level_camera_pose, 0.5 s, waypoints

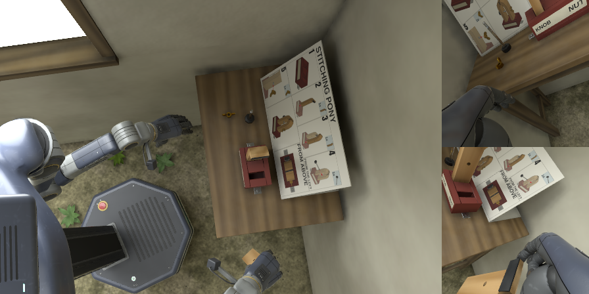R 104 1175 -122, 2 100 -7, 73 3 68, 29, tips 16 15 124, 14 74 125, 6 45 63, -10 43 56, -22 41 51. L -161 1334 270, 1 100 1, -90 1 -43, 96, tips 15 12 123, 21 -106 124, 4 -106 125, -13 -107 122, -28 -104 102. Base. Camera 2169, 0 98 18, 100 0 0
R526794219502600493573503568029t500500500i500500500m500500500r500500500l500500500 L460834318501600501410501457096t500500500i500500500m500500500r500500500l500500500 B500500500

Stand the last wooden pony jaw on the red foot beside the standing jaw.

R526768228503599490585503552014t502533491i505468489r500499500
